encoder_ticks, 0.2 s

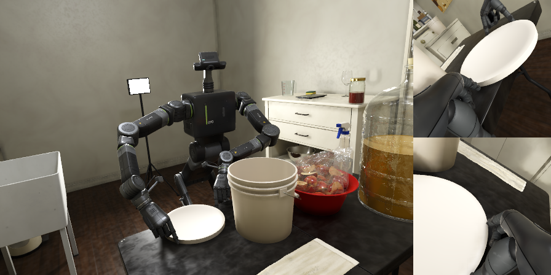R joints 71 68 -97 60 140 -37 -47, 509 -501 17, -5 25 -97, 98 22 1, 72, tips 13 -12 123, 14 106 123, 6 44 75, -10 40 66, -21 39 60. L joints 64 -2 -101 86 12 -53 73, 411 -215 2, 17 -16 -97, -72 65 -24, 70, tips 15 12 123, 15 -101 125, 6 -43 74, -10 -40 66, -21 -39 60. Torso joints 264. Camera 1332 -743 595, -85 46 -25, 49 87 -8
2856,2822,945,2731,3641,1626,1517,72,13,-12,123,14,106,123,6,44,75,-10,40,66,-21,39,60,2775,2030,896,3023,2179,1447,2875,70,15,12,123,15,-101,125,6,-43,74,-10,-40,66,-21,-39,60,264

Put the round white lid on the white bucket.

2874,2833,939,2753,3627,1620,1537,71,18,-10,124,18,107,124,6,44,75,-10,40,67,-21,39,60,2764,2035,930,3037,2189,1436,2834,76,15,13,123,19,-115,120,6,-44,75,-10,-41,66,-21,-39,60,265
